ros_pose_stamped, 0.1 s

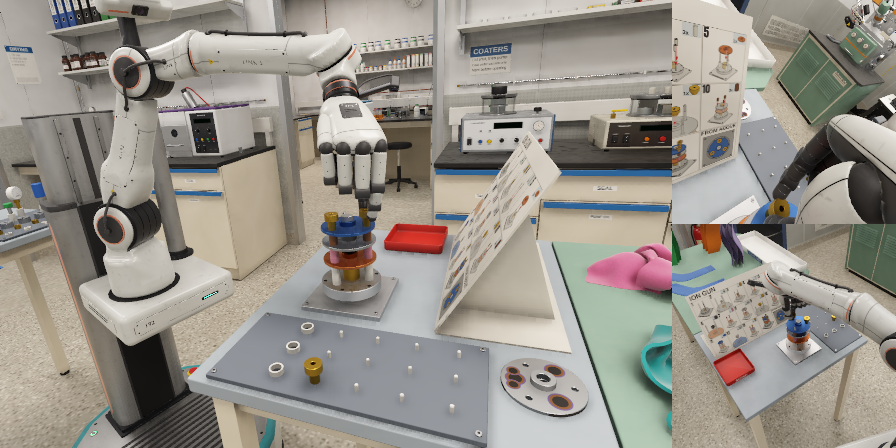R 655 193 174, 0 0 -100, 77 -64 0, 5, tips 21 47 176, 25 85 178, 10 62 99, -14 59 89, -31 57 80. Base. Camera 1050 -327 373, -64 70 -33, 75 65 -7
pose: {position: {x: 0.6546, y: 0.1926, z: 0.1743}, orientation: {x: 0.906, y: 0.422, z: -0.002, w: 0.002}}
gripper: {position: 0.0052}
thumb: {thumb_x: 0.0207, thumb_y: 0.0469, thumb_z: 0.1760}
index: {index_x: 0.0248, index_y: 0.0848, index_z: 0.1783}
middle: {middle_x: 0.0096, middle_y: 0.0619, middle_z: 0.0994}
ring: {ring_x: -0.0138, ring_y: 0.0586, ring_z: 0.0886}
little: {little_x: -0.0309, little_y: 0.0575, little_z: 0.0799}
base: {forward: 0.0000, left: 0.0000, turn_left: 0.000}

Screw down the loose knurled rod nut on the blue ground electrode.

pose: {position: {x: 0.6521, y: 0.1902, z: 0.1742}, orientation: {x: 0.908, y: 0.420, z: -0.004, w: 0.001}}
gripper: {position: 0.0000}
thumb: {thumb_x: 0.0226, thumb_y: 0.0529, thumb_z: 0.1735}
index: {index_x: 0.0236, index_y: 0.0763, index_z: 0.1753}
middle: {middle_x: 0.0095, middle_y: 0.0619, middle_z: 0.0994}
ring: {ring_x: -0.0138, ring_y: 0.0586, ring_z: 0.0887}
little: {little_x: -0.0304, little_y: 0.0575, little_z: 0.0794}
base: {forward: -0.0001, left: -0.0002, turn_left: 0.000}
